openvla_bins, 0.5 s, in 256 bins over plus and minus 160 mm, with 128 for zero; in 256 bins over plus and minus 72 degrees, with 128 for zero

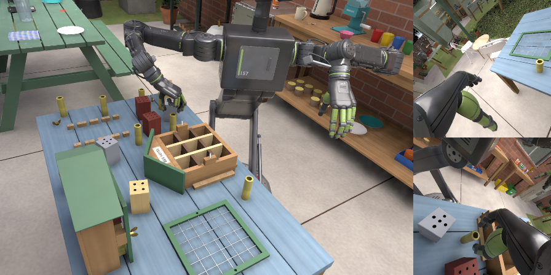R -142 -119 1225, -8 80 59, 100 6 4, 42, tips 15 19 124, 24 75 125, 6 76 125, -10 40 66, -22 39 60. L 382 -46 955, -8 80 60, -3 -60 80, 96, tips 15 12 123, 21 -106 124, 4 -106 125, -13 -107 122, -28 -104 102. Base. Camera 771, 8 -80 -60

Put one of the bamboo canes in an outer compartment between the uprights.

128 155 145 128 128 128 65 128 135 127 127 124 127 128 125 128 129 128 127 128 128 127 128 128 128 128 128 128 255 128 128 128 128 128 128 128 128 128 128 128 128 128 128 128 128 128 128
